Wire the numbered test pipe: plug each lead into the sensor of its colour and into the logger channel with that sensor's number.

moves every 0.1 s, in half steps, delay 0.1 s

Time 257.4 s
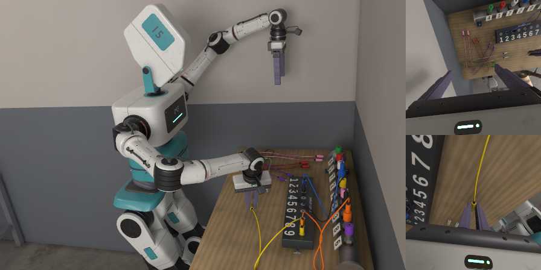C523 R524702551497594533401500489013e461627492 L573612653500600500469500405128e511569687

R554442487460474492500
R570442483454470488500
R583444484451470484500
R592448485451470480500
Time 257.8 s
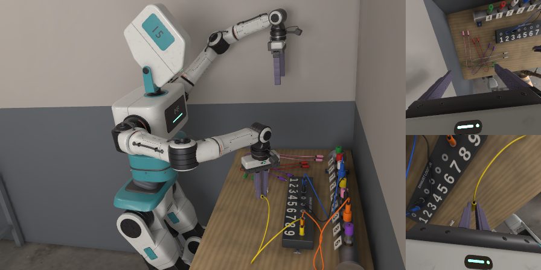C523 R535690548499600504404500471013e474617503 L573612653500600500469500405128e511569687

R596454486453468477500
R598458485454468475500
R601460486457468472500e529468562
R603460488458468469500e522476554
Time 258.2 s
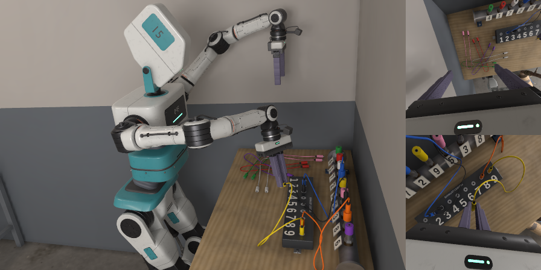C523 R556679545517594470414499449013e485608519 L574612653500600500469500405128e511569687

R606462489460468467500
R608464490463468464500
R610466489465468463500
R606470489467468462500
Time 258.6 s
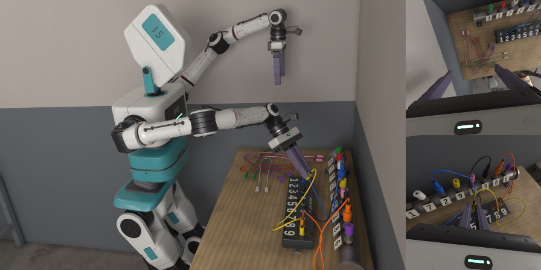C523 R579670542546574452428500430013e489605530 L574612653500600500469500405128e511569687

R593480489472472465500
R578492487479476469500
R559504487486480475500
R542512488490484482500
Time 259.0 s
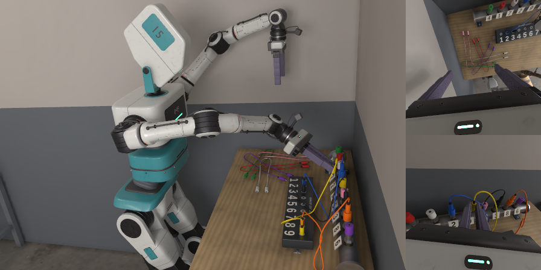C523 R600665540572548450443499418013e491609534 L574612653500600500469500405128e511569687

R522512491495492491500
hold
hold
R498502501500500500500
